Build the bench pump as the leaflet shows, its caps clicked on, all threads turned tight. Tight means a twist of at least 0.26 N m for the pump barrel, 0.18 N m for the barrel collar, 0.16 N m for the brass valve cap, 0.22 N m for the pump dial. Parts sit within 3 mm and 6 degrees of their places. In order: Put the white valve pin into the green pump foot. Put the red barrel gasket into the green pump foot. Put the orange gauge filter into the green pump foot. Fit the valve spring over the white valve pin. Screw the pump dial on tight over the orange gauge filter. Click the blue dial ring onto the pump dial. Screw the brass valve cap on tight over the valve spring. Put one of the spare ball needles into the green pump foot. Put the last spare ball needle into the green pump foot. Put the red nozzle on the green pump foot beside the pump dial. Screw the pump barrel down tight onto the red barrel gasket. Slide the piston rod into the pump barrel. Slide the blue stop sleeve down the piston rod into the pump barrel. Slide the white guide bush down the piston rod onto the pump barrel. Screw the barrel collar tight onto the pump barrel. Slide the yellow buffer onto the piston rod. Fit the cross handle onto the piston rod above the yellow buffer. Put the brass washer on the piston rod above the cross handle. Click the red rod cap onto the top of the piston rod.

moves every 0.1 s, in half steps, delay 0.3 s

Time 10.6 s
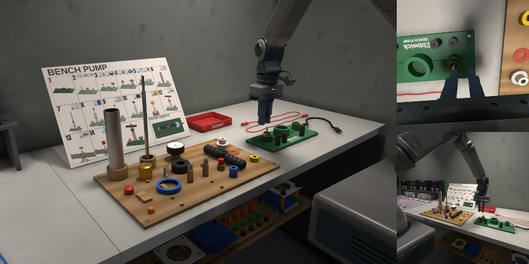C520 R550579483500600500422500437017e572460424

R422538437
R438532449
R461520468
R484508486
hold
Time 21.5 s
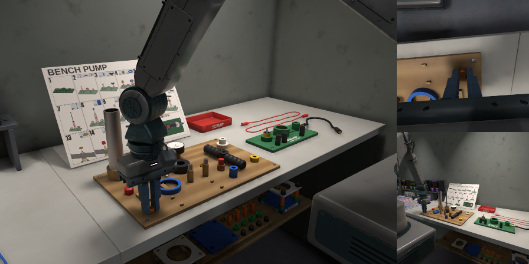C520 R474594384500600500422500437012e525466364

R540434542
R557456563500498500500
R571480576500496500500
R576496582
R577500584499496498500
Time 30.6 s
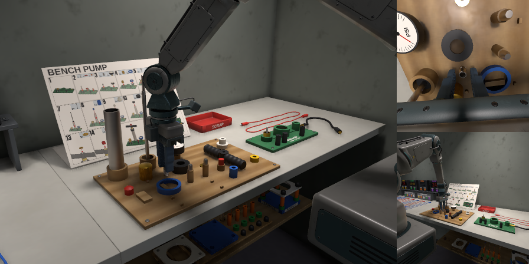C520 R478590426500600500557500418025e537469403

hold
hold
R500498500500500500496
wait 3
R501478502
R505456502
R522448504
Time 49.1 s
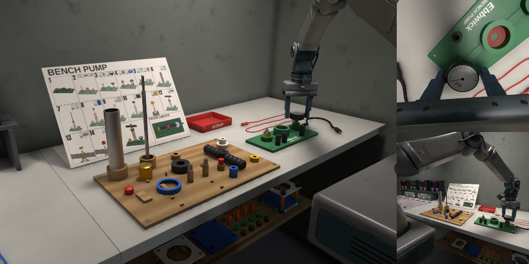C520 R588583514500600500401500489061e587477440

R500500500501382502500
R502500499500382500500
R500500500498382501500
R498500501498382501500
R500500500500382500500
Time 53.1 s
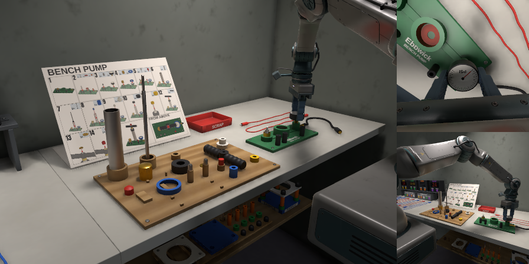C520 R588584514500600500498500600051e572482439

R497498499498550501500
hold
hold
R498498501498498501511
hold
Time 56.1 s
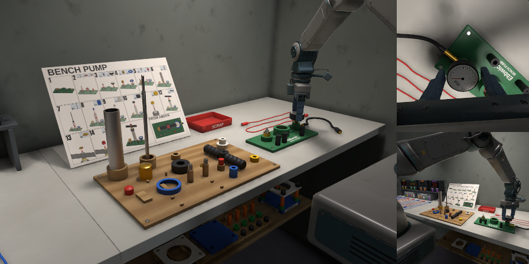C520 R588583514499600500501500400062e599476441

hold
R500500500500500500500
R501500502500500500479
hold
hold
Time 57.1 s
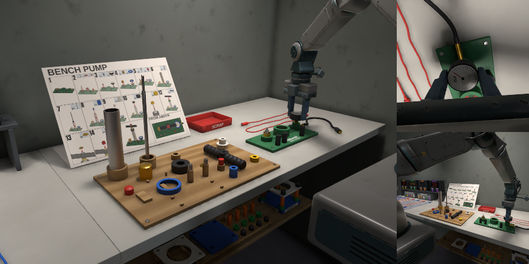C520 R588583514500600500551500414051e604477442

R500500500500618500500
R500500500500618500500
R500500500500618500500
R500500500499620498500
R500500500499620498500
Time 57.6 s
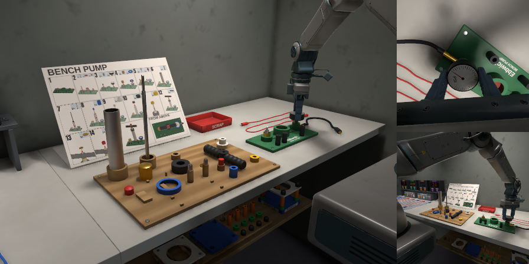C520 R588584514499600500471499404051e597476441

R499500498499618498500e455506496
R499500498499618498500
R499500498499618498500
R499500498499618498500
R499500498499618498500
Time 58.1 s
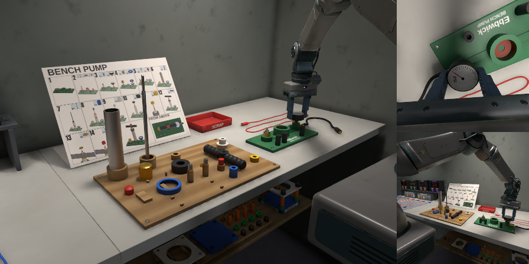C520 R588584514499600500403499477051e588477440

R499500498499618498500
R499500498499618498500
R499500498499620498500
R499500498499620498500
R499500498499618498500
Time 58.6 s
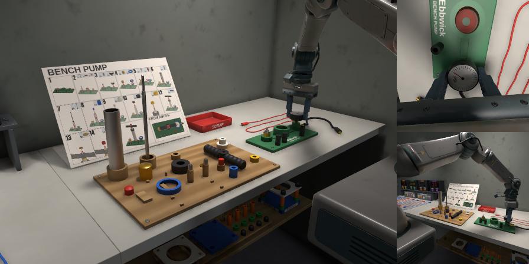C520 R588584514499600500432499573051e579479439

R499500498499618498500
R499500498497618499500
R499498498497618499500
R499498498497594499500
R499498498497550499500
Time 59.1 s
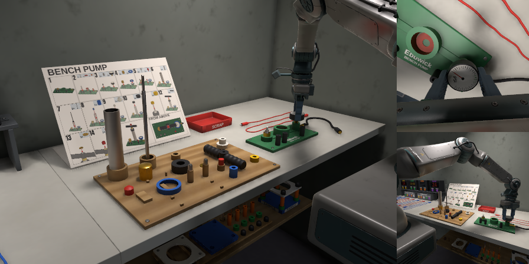C520 R588584514499600500519500598051e571483439

hold
hold
hold
R499498498497498499510
hold
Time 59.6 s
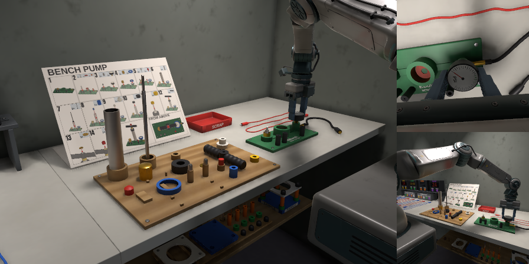C520 R588584514499600500581500559051e567486438

hold
hold
R503502501500476500500
R500500500500430500500e510494502
R500500500498396501500
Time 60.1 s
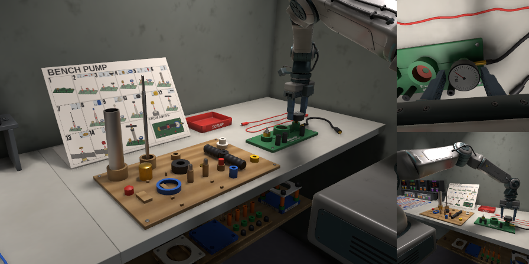C520 R587584514500600499580501560061e567486438

R500500500498384501500
R502500499501382502500
R500500500501380502500
R500498500498380501500
R500500500498382501500
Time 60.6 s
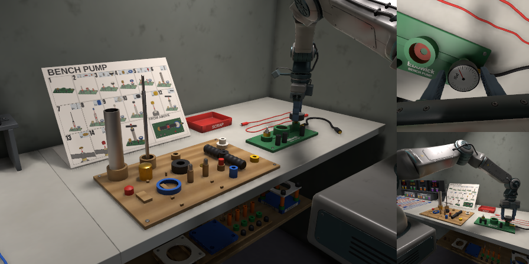C520 R588584514500600499531501595061e570484439

R500500500500382500500
R500500500500382500500
R500500500498382501500
R500500500498382501500e529492503
R500498500501382502500
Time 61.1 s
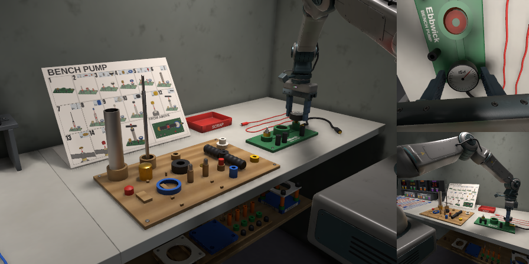C520 R588584514500600500433500574061e579480439

R500500500500382500500
R502500499500382500500
R500500500498382501500
R500500500498382501500
R500500500500382500500
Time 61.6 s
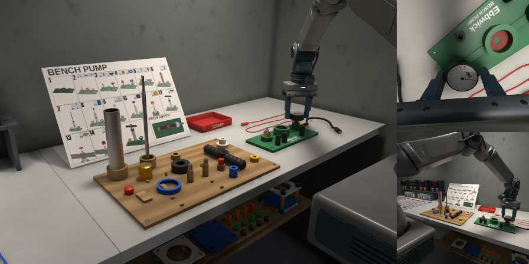C520 R588584514500600500401500489061e587477440

R500500500500382500500
R500500500500382500500
R500500500498382501500
R500500500498382501500
R500500500501406502500
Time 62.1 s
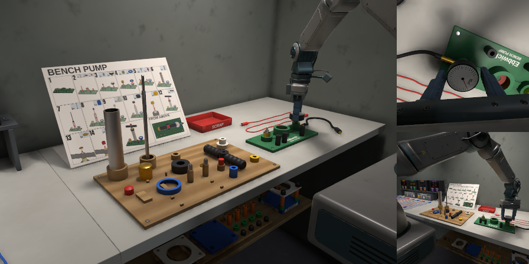C520 R588584514500600500470500405061e596477441

R500500500501450502500
hold
hold
hold
R502500499500502500479
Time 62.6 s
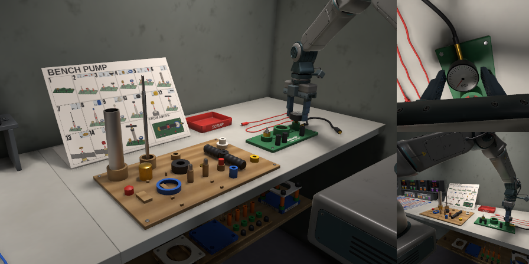C520 R588584514499600500551500414061e604477442

hold
R500500500
hold
R499500498500524500500
R499500498500568500500
R500500500499604498500
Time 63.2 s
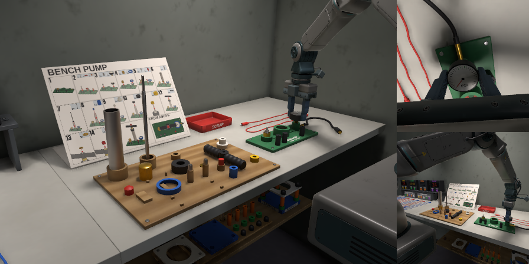C520 R588584514499600500551500414050e604477442

R500500500499618498500
R500500500499620498500e455498496
R500500500499618498500
R500500500499618498500
R500500500499618498500
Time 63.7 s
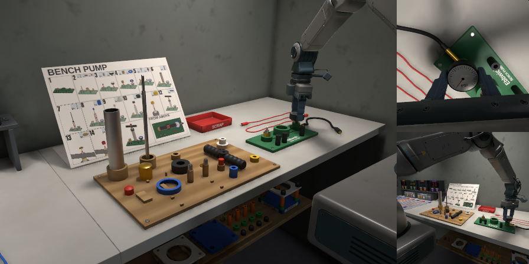C520 R588584514499600500491500400050e599477441

R500500500499618498500
R500500500499618498500
R500500500499618498500
R499500498499618498500
R499500498499620498500
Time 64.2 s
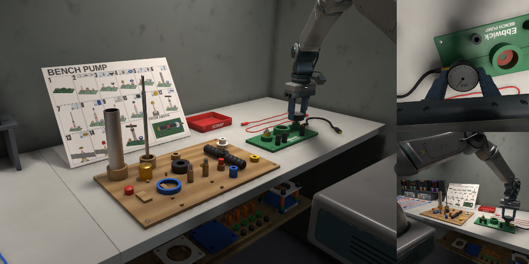C520 R588584514499600500409499457050e589477440

R499498498499618498500
R499498498499618498500
R499498498499618498500
R499498498499620498500
R499498498499618498500
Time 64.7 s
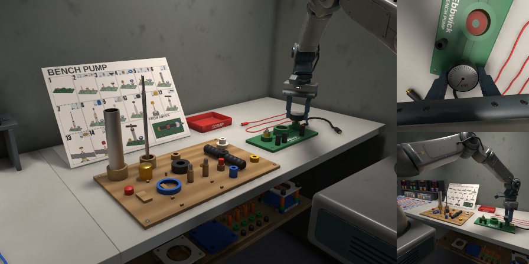C520 R588584514499600500418499557050e580479440

R499498498499618498500
R499498498499618498500
R499498498499618498500
R499498498499618498500e468526499
R499498498499608498500
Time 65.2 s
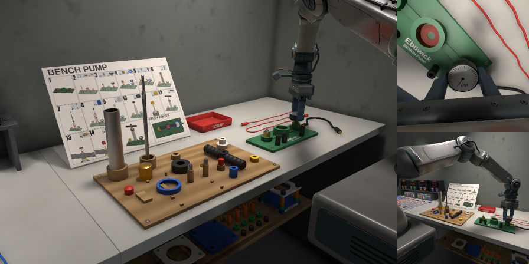C520 R588584514499600500509500600050e572483439

R499498498500588500500
R501498497500566500500
R501498497500550500500
R499498498500536500500
hold
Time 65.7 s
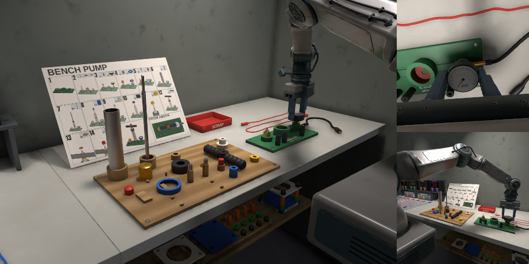C520 R588584515500600499584500554050e566488438

hold
hold
R501498497500506500513
hold
R501498497500504500500
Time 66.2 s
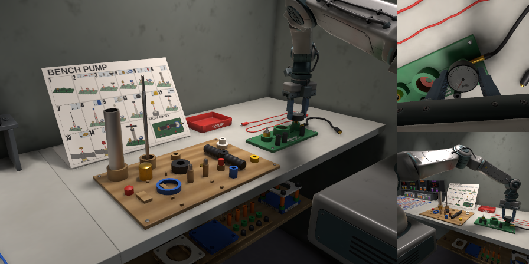C520 R588584515500600499594501535050e565489438

hold
R500486500
R500460500
R490444489500494500500
R471446470500482500500
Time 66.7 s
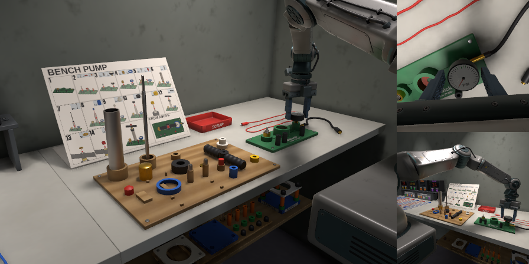C520 R588584514500600499595501532063e565489438

R450464451500470500500
R438486442500464500500
R437504438500462500510e457464452
R436510436500460500500e458468454
R433510436500460500500
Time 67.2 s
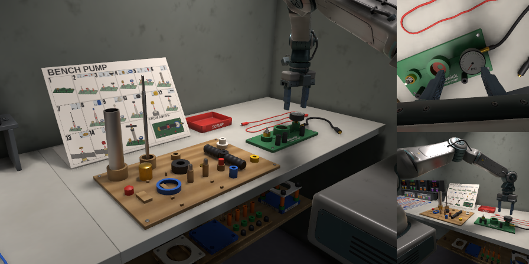C520 R583573509500600500590500543063e561479432

R434508437498460501500
R436508436498460501500
R437508438500460500500
R434508437500460500500
R434510437499462498500
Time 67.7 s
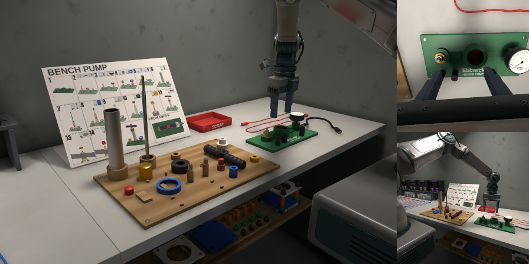C520 R566575493500600500570500571073e552470419

R434510437499462498500
R434508437500460500500
R436508436498460501500
R437508438498460501500
R435510439500462500500
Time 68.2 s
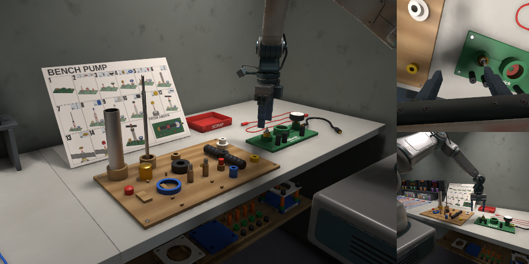C520 R550577476500600500542500591073e546463408

R434508437500462500500
R434508437500460500500
R436510436500460500500
R435510439500462500500
R435508439500462500500
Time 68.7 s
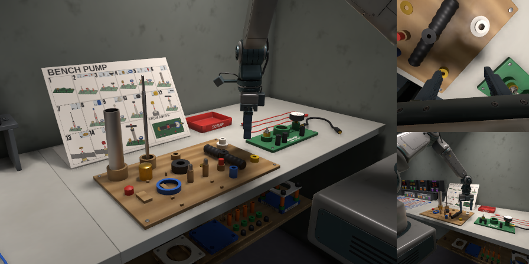C520 R533579460500600500508500600073e542459398

R434508437498460501500
R436508436498460501500
R436510436500460500500
R434510437500460500500
R434510437500460500500
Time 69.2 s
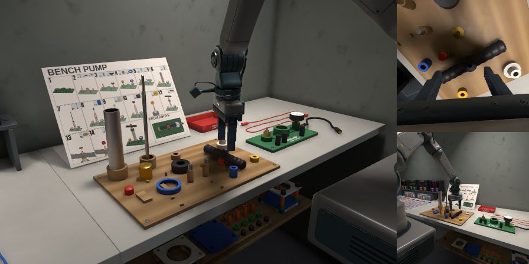C520 R516582444500600500473500596073e538457389

R435508439500462500500
R435508439500462500500
R434508437500460500500
R435508439500460500500
R437508438500462500500
